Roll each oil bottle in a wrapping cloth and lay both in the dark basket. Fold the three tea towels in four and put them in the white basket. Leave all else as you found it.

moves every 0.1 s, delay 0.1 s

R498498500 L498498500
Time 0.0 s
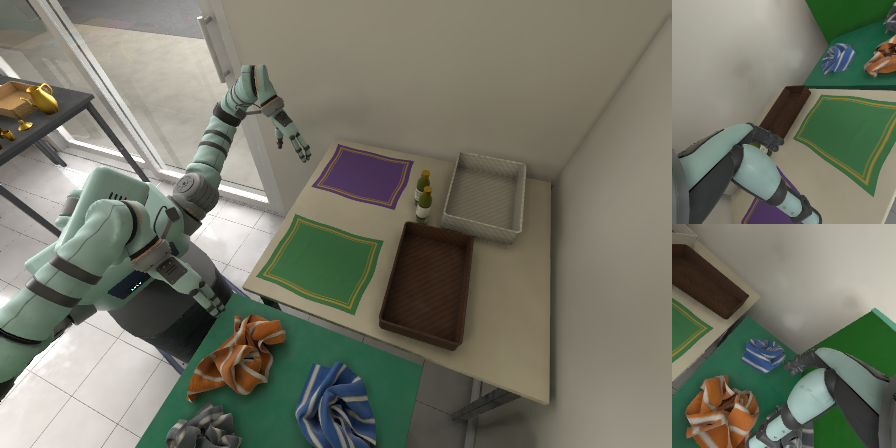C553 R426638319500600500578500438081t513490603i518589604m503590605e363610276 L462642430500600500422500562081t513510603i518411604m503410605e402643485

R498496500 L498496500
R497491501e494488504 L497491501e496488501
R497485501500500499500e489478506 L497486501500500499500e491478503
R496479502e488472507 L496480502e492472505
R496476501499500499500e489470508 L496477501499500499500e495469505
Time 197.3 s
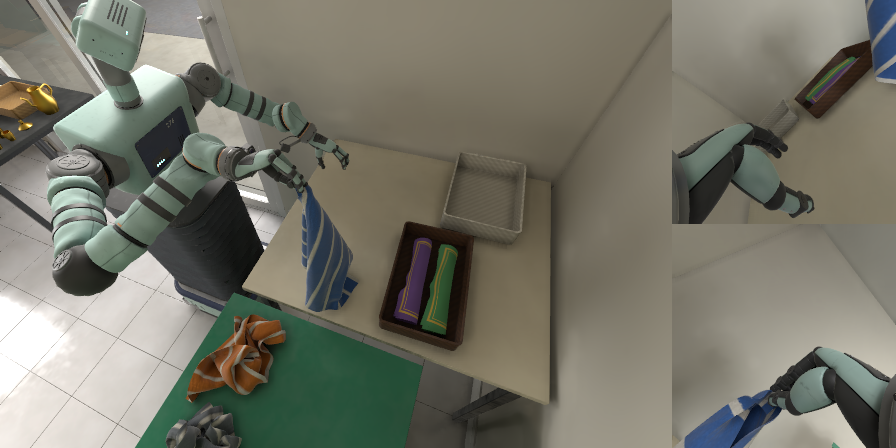C553 R478600354575557467553418477000t513532605i518542606m503541605e382613322 L489667441520598494406521528060t512497605i518425606m504424605e443668511

hold
hold
hold
hold
hold
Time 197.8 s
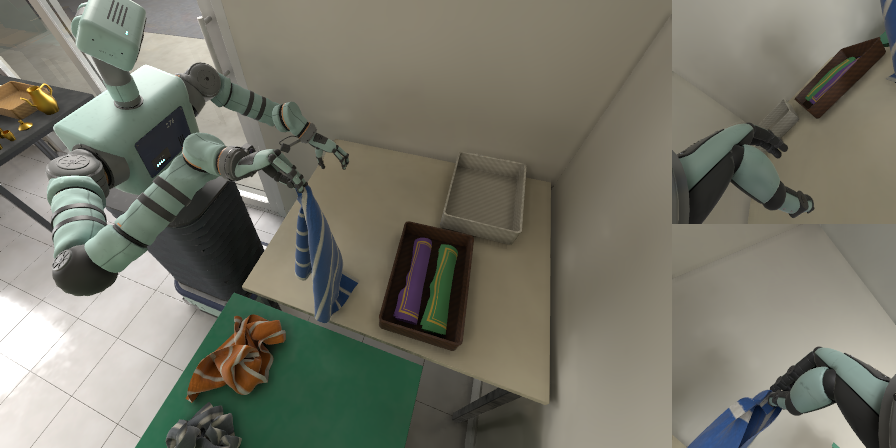C553 R478600354575557467553418477000t513532605i518542606m503541605e382613322 L489667441520598494406521528060t512497605i518425606m504424605e443668511

hold
hold
hold
hold
hold
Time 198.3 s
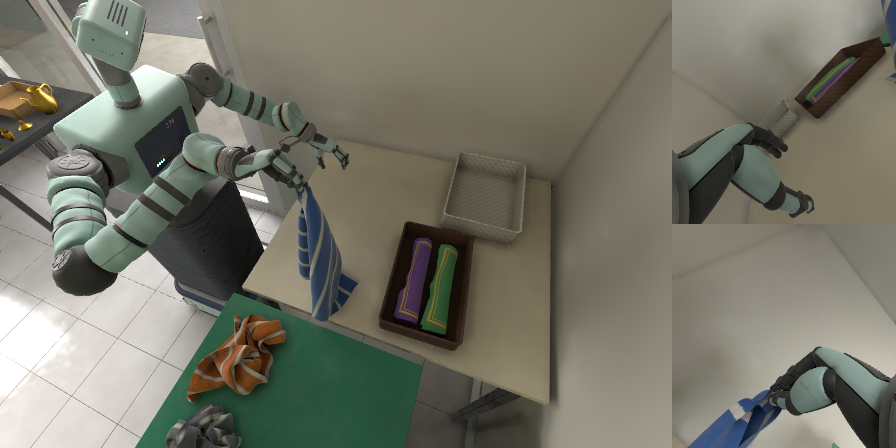C553 R478600354575557467553418477000t513532605i518542606m503541605e382613322 L489667441520598494406521528060t512497605i518425606m504424605e443668511

hold
hold
hold
hold
hold
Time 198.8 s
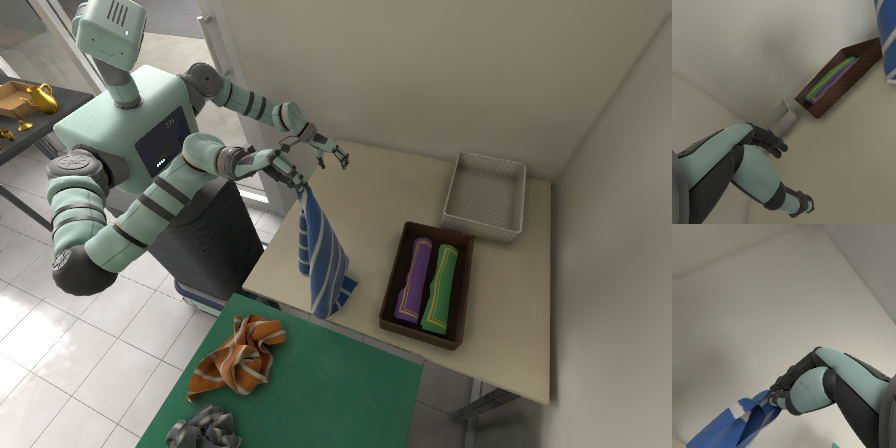C553 R478600354575557467553418477000t513532605i518542606m503541605e382613322 L489667441520598494406521528060t512497605i518425606m504424605e443668511

hold
hold
hold
hold
hold
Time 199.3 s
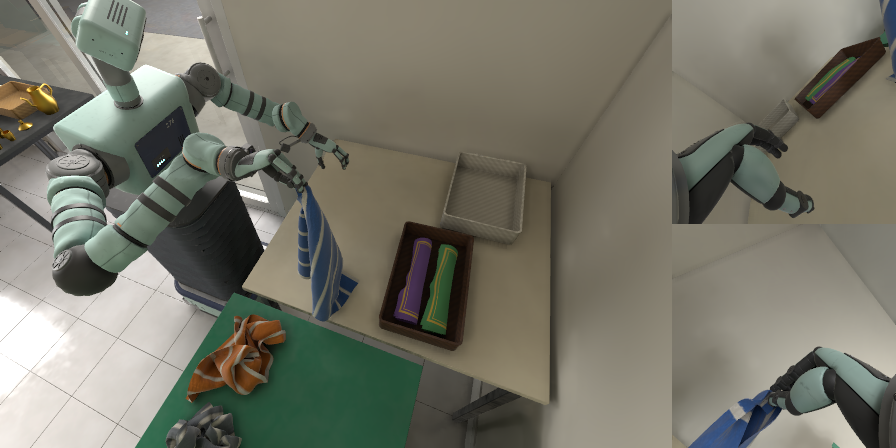C553 R478600354575557467553418477000t513532605i518542606m503541605e382613322 L489667441520598494406521528060t512497605i518425606m504424605e443668511

hold
hold
hold
hold
hold
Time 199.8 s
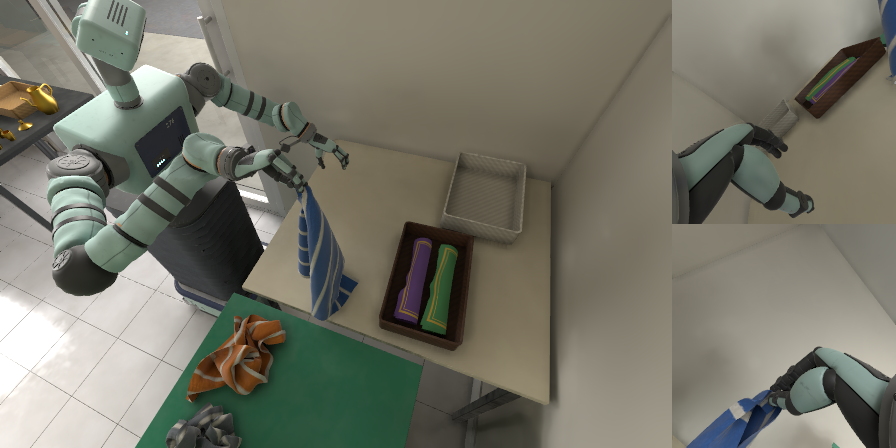C553 R478600354575557467553418477000t513532605i518542606m503541605e382613322 L489667441520598494406521528060t512497605i518425606m504424605e443668511

hold
hold
L498498492494501503500m500501500
L497498484487503506500t500496500i500504500m500505500
L496498482485503508500
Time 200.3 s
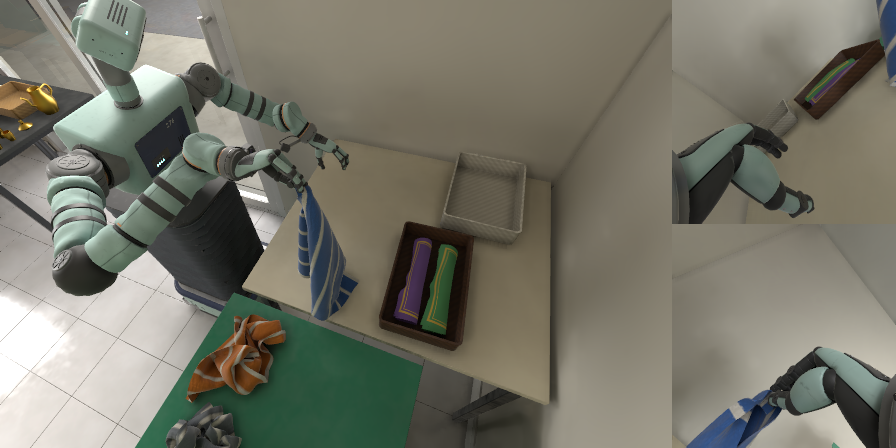C553 R478600354575557467553418477000t513532605i518542606m503541605e382613322 L489667439518598490406520528060t512497605i518425606m504424605e443669511

L496498482485503508500i500504500m500505500
L497497482485503507500t500496500i500504500m500504500
L496497482485503507500i500504500
L496499481485503507500t500496500m500502500
L497499482485503507500t500498500
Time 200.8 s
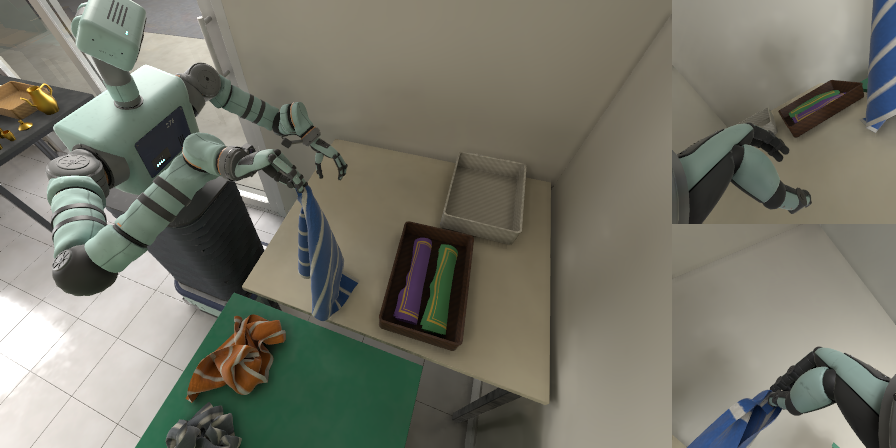C553 R478600354575557467553418477000t513532605i518542606m503541605e382613322 L487667428502593463405514529048t513492605i518431606m504431605e441672508

L497499482485503508500t501492499i500506499m500504499
L496498482485503508500t500499500i500501500m500501500
L496499481485503507500i500499500
L496499481485503507500m500498500
L497499482485502507500
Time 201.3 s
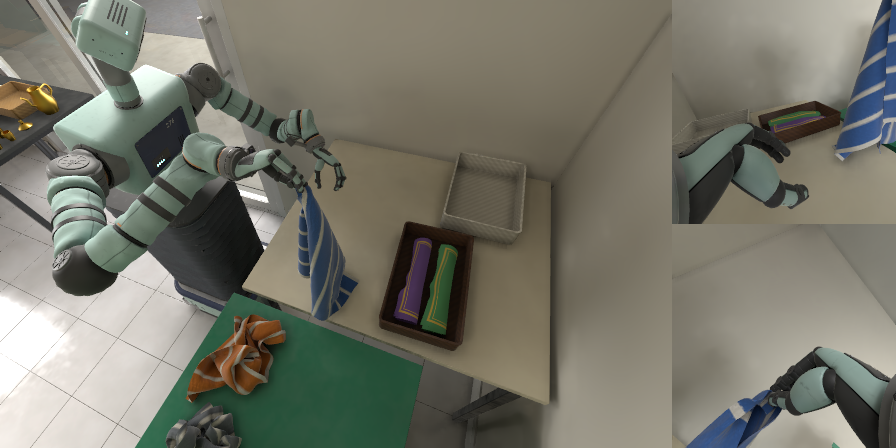C553 R478600354575557467553418477000t513532605i518542606m503541605e382613322 L485666416486578439405508531042t513488605i518434605m504433605e437676504

L497500482485502507500
L496500481485503507500
L496499481485503508500
L496499481486503508500
L496500481486503507500
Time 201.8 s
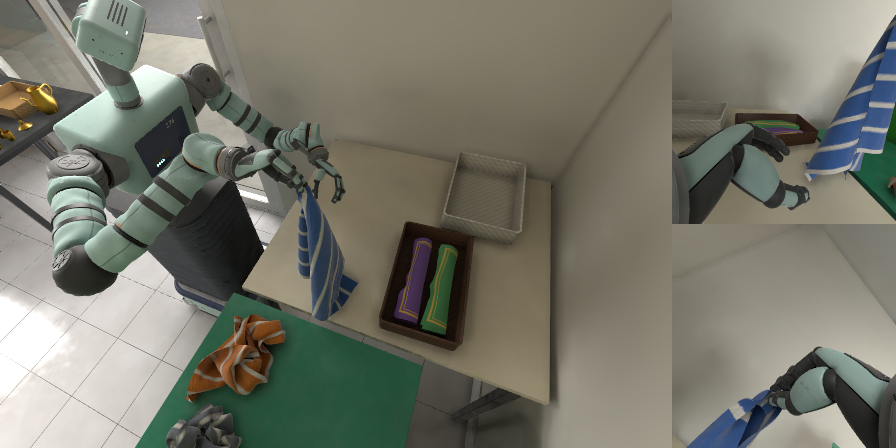C553 R478600354575557467553418477000t513532605i518542606m503541605e382613322 L483666405473555421406503535044t513489605i518433605m504432605e432681497

L496500481485503507500
L497500482486502507500
L498499489491501504500
hold
hold
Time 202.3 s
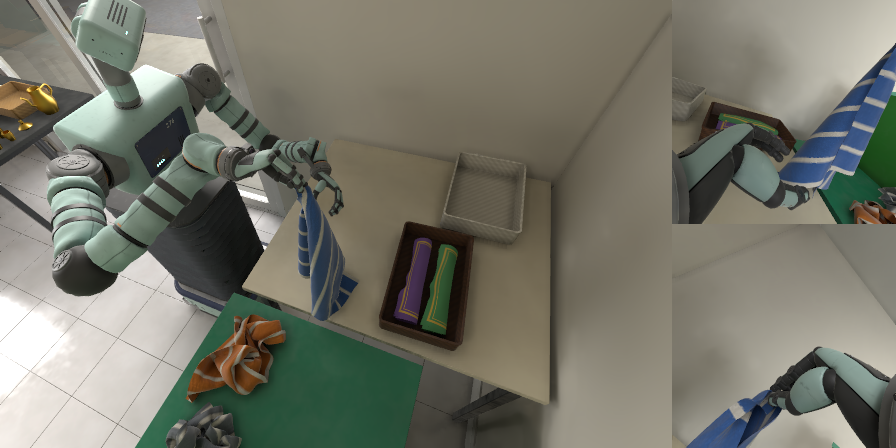C553 R478600354575557467553418477000t513532605i518542606m503541605e382613322 L481666395463531412408500539044t513489605i518433605m504432605e428683491

hold
hold
L498499501
hold
L498498501
hold
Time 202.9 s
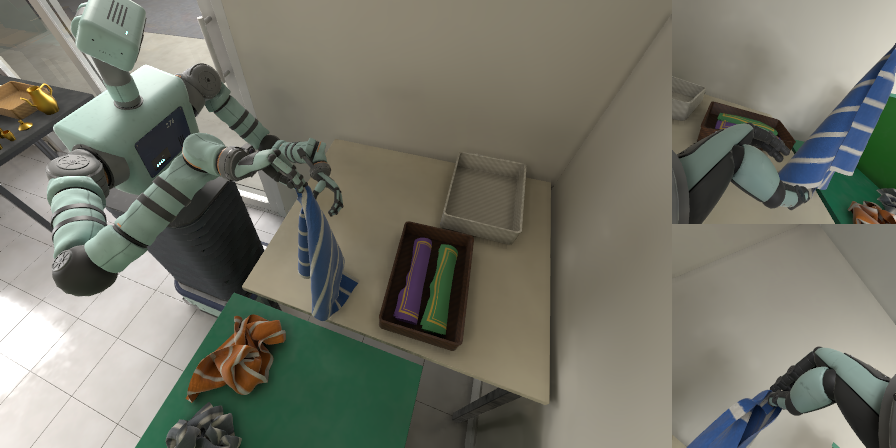C553 R478600354575557467553418477000t513532605i518542606m503541605e382613322 L481666395463531412408500539044t513489605i518433605m504432605e428684491

hold
L499499501
L500495500t500497500i500503500m500502500
L502476494498501501500t500494500i500505500m500505500
L505457488497502502500i500505500e521483483
L506452484496503502500t500495500i500505500m500505500
L505454483496503502500i500502500m500501500
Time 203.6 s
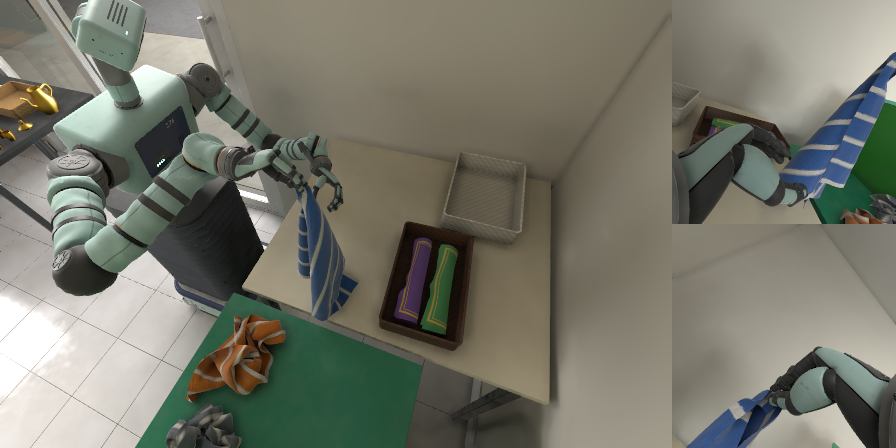C553 R478600354575557467552418477000t513532605i518542606m503541605e382613322 L482657393461528412408500540036t513485605i518437605m504436605e432680488

L503457484496502502500t500491498i500506499m500503499
L502462485495502502500t500498499i500502500m500501500
L500467484495502502500t500501500i500499500
L499471484496502501500
L497477484496502501500i500499500
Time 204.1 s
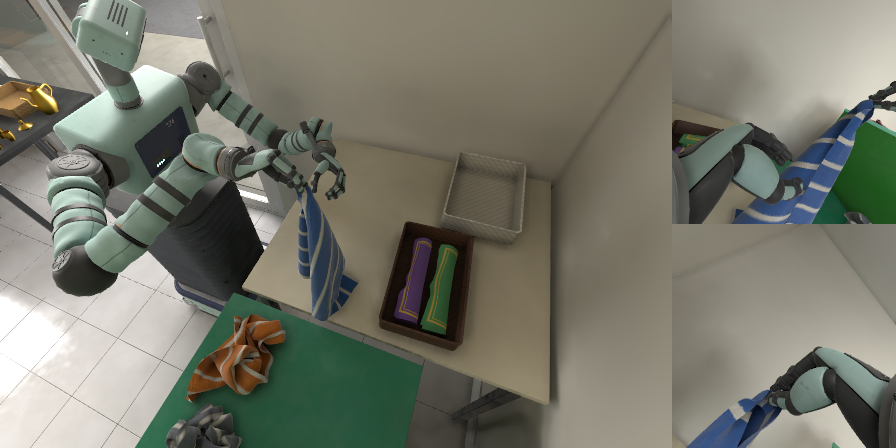C553 R478600354575557467552418477000t513532605i518542606m503541605e382613322 L484635383456519412411499545027t513479604i518441605m504439605e442669478

L496482484496502502500m500501500e507486491
L494485483497501501500e507487492
L493488482e503489488
L493491482e504490490
L493493484e505489494
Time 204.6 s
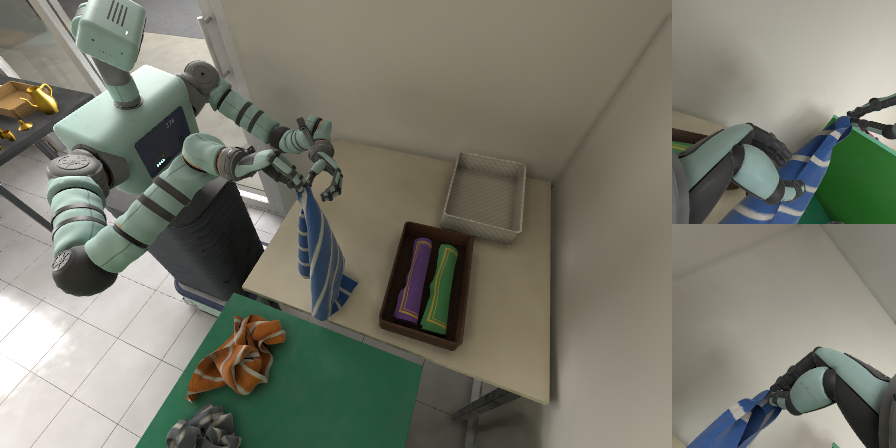C553 R478600354575557467553418477000t513532605i518542606m503541605e382613322 L482626373453514413412500547029t513482604i518440605m504440605e445662472

L494496487e503493495
L494497490
L494498492
L495498493e502495497
L496499493e504493500
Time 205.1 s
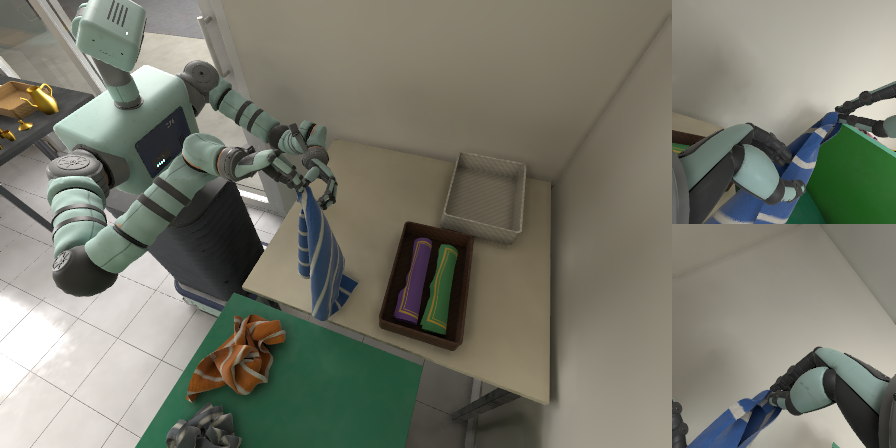C553 R478600354575557467553418477000t513532605i518542606m503541605e382613322 L479624366453514413412500547029t513482604i518440605m504440605e446659469

L496499494e503494499
L496498495e501496497
L497498496
L497498498
L497498499
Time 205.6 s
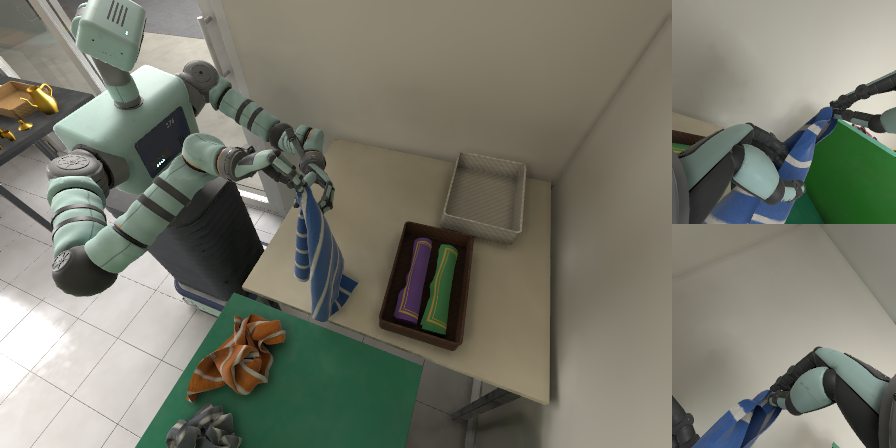C553 R478600354575557467553418477000t513532605i518542606m503541605e382613322 L477624362453514413412500547029t513482604i518440605m504440605e447656468

hold
hold
hold
hold
L499499502
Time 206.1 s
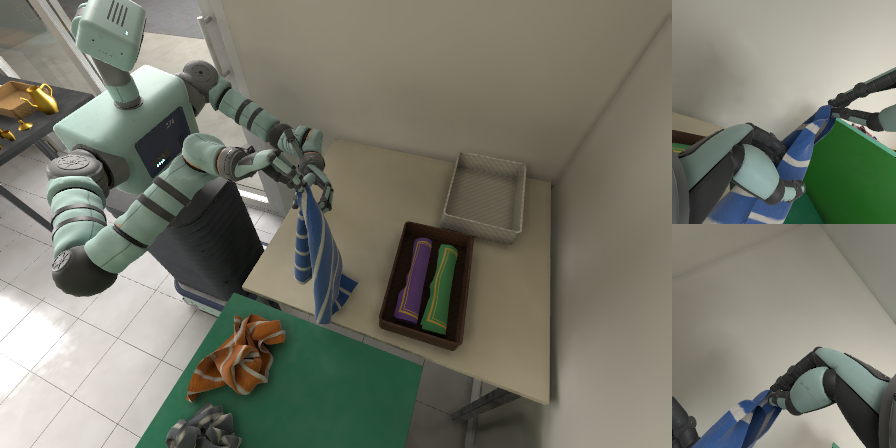C553 R478600354575557467553418477000t513532605i518542606m503541605e382613322 L477624361453514413412500547029t513482604i518440605m504440605e447656467

hold
L499498502
hold
hold
hold
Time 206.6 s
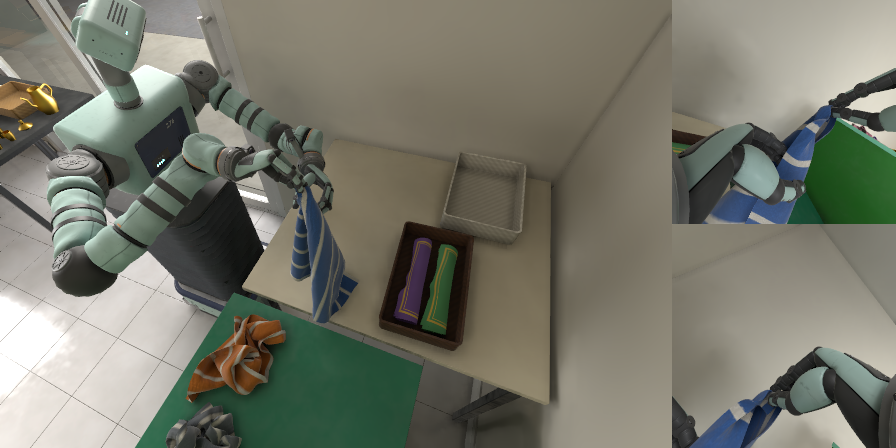C553 R478600354575557467553418477000t513532605i518542606m503541605e382613322 L477625361453514413412500547029t513482604i518440605m504440605e447656468

hold
hold
hold
hold
hold
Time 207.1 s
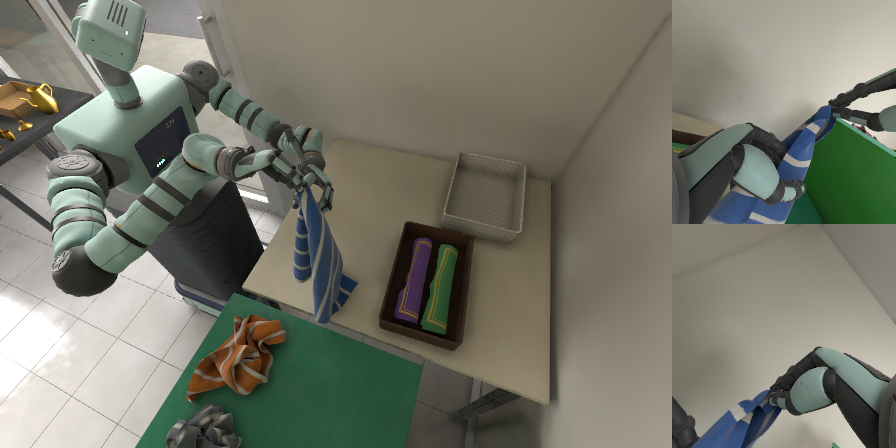C553 R478600354575557467553418477000t513532605i518542606m503541605e382613322 L477624361453514413412500547029t513482604i518440605m504440605e447656468

hold
hold
hold
hold
hold
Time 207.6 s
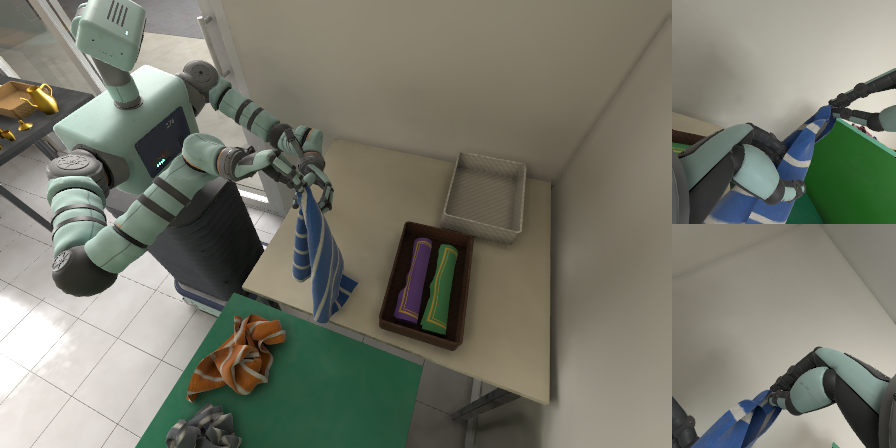C553 R478600354575557467553418477000t513532605i518542606m503541605e382613322 L477624361453514413412500547029t513482604i518440605m504440605e447656468

hold
hold
L497499502t500497500i500503500m500503500
L495500503t500495500i500504500m500504500
L495501503i500504500m500504500
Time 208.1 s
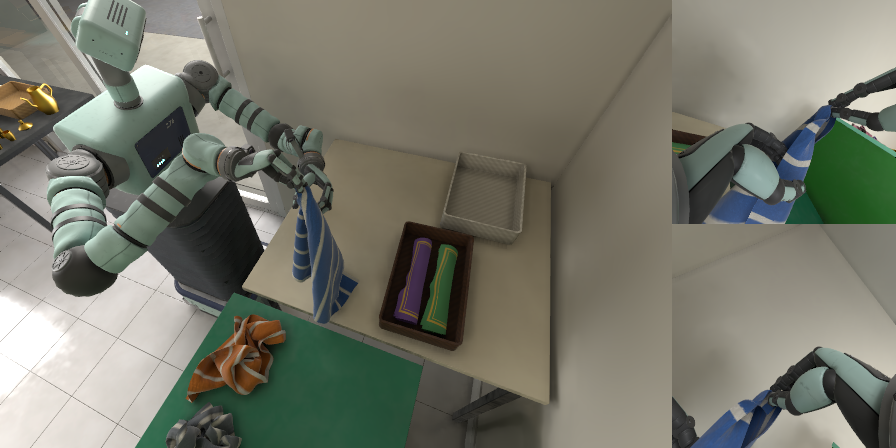C553 R478600354575557467553418477000t513532605i518542606m503541605e382613322 L477625362453514413412500547028t513481604i518440605m504440605e447657468

L495501502t500496499m500501500
L495502502500500501500t500499500m500501500
L495504503t500496499i500503499m500501500
L495506503t501489497i500508498m500504499
L496507502t500498500i500501500m500501500
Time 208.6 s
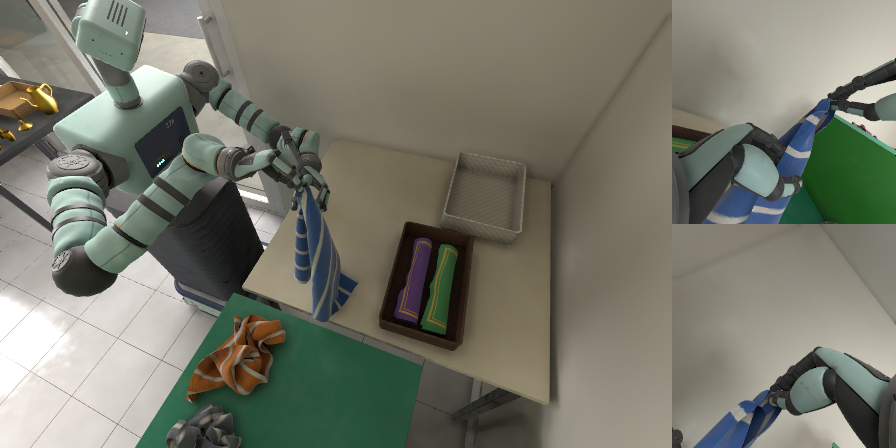C553 R478600354575557467553418477000t513532605i518542606m503541605e382613322 L475627362453514413412499547019t513476604i518445605m504444605e446659469

L496510502t500504501i500498501
L496513502t499507502
L496515502e498506507
L496516502i500499500e501504510
L496518503e500505509
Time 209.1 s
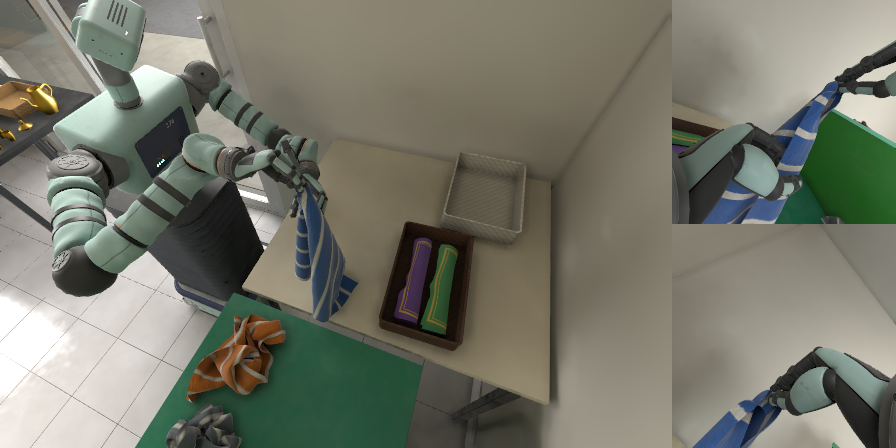C553 R478600354575557467553418477000t513532605i518542606m503541605e382613322 L473634363453514413412499547018t513476604i518445605m504445605e444663471

L496518502
L497517502
L496516502
L496514502500499499500
L496513502501499499500
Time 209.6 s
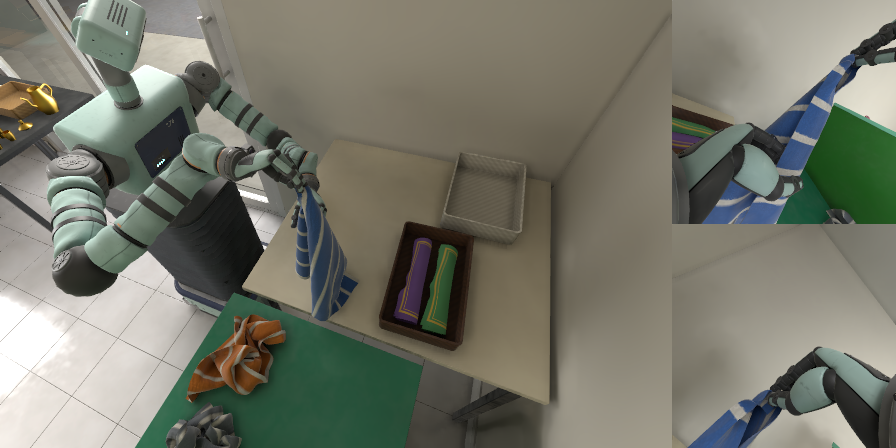C553 R478600354575557467553418477000t513532605i518542606m503541605e382613322 L471644363453514413412499547019t513477605i518445605m504445605e442667475

L496513502502500499500
L496513501
L496513501501500499500
L496513502502500499500
L496512502
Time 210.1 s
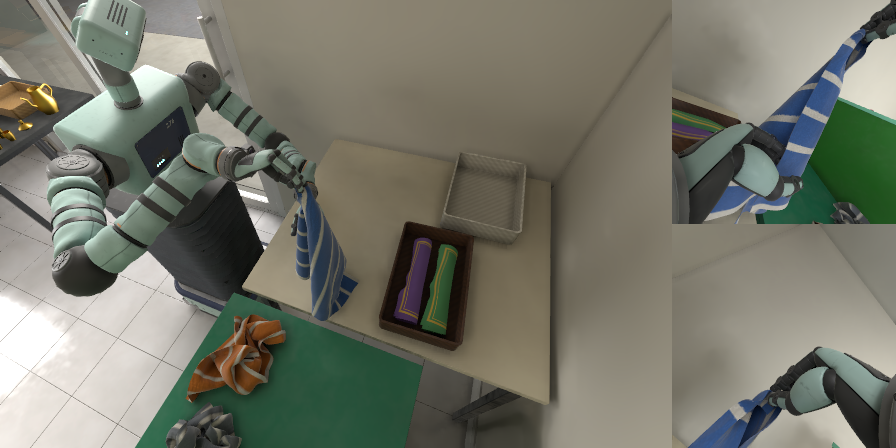C553 R478600354575557467553418477000t513532605i518542606m503541605e382613322 L470653364454517413411500546019t513477605i518445605m504445605e439671476

L496512502502500499500
L496512501
L496511501502500499500
L497506501
hold
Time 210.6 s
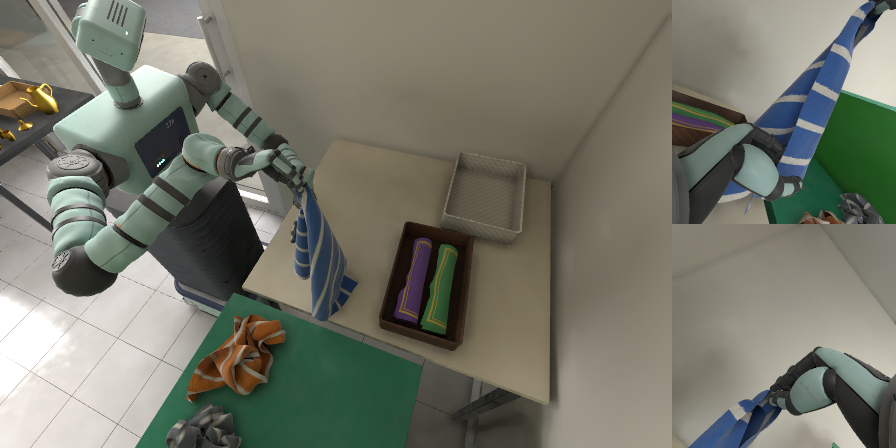C553 R478600354575557467553418477000t513532605i518542606m503541605e382613322 L468661364455520413411500546019t513477605i518445605m504445605e437673477

hold
hold
hold
L498505502
L497512502
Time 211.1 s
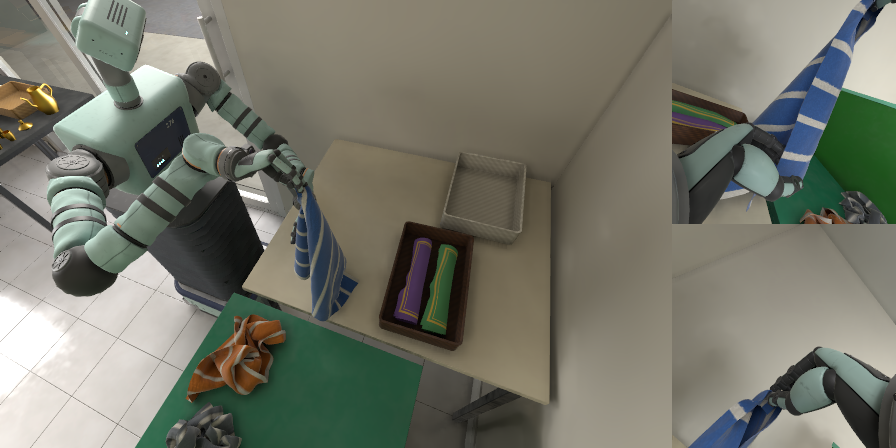C553 R478600354575557467553418477000t513532605i518542606m503541605e382613322 L468661364455521413411500546019t513477605i518445605m504445605e437674477

L497514502
L497513502
L497507502
L498501501
hold
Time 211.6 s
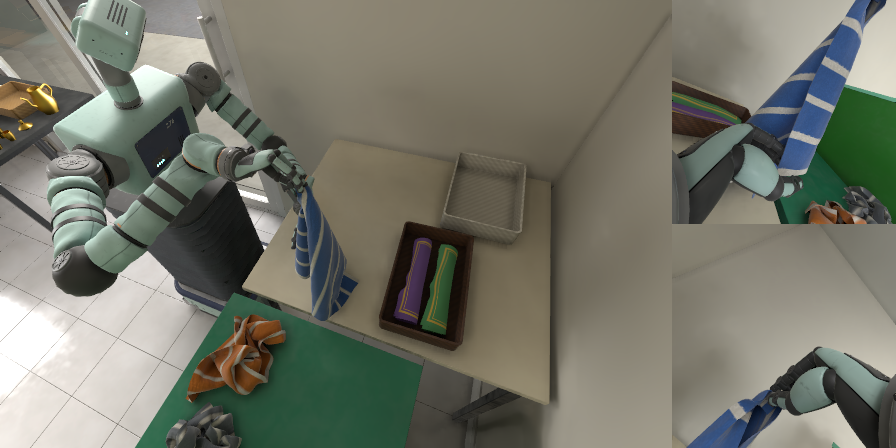C553 R478600354575557467553418477000t513532605i518542606m503541605e382613322 L467668365455521413411500546019t513477605i518445605m504445605e435676479

hold
Lt500496500i500502500m500502500
Lt500494500i500504500m500504500
Li500504500
Lt500495500i500505500m500504500
Lt500495500i500505500m500504500
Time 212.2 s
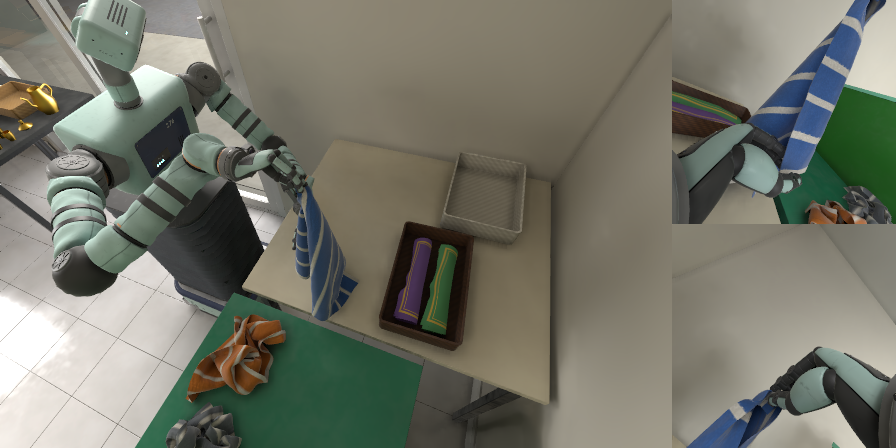C553 R478600354575557467553418477000t513532605i518542606m503541605e382613322 L467668365455521413411500546012t513472605i518448605m504448605e435676479

Lt500495500i500505500m500504500
Lt500495500i500505500m500504500
Lt500495500i500505500m500504500
Lt500494500i500505500m500504500
Lt500493499i500507499m500505500
